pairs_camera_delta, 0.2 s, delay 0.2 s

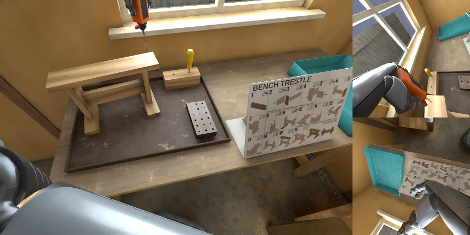R 569 -147 384, 26 -78 57, 0 59 81, 90, tips 17 -7 124, 28 99 125, 6 100 124, -17 101 121. L -117 -341 500, 2 58 81, -60 66 -45, 35, tips 19 -21 123, 26 -73 124, 6 -72 125, -14 -67 121. Base. Camera 1461, 0 -60 -80

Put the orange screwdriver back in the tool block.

R: position x=+2 y=+1 z=+2 rotation rx=+0.0 ry=-0.1 rz=+0.0 grip=+1 thumb thumb_x=+0 thumb_y=+0 thumb_z=+0 index index_x=+0 index_y=+0 index_z=+0 middle middle_x=+0 middle_y=+0 middle_z=+0 ring ring_x=+0 ring_y=+0 ring_z=+0 | L: position x=+74 y=-28 z=+64 rotation rx=+0.2 ry=-8.9 rz=-11.9 grip=-16 thumb thumb_x=+5 thumb_y=-43 thumb_z=-18 index index_x=-2 index_y=+25 index_z=-8 middle middle_x=+0 middle_y=+17 middle_z=-6 ring ring_x=+0 ring_y=+0 ring_z=+0 | base forward=+0 left=+0 turn_left=+0.0
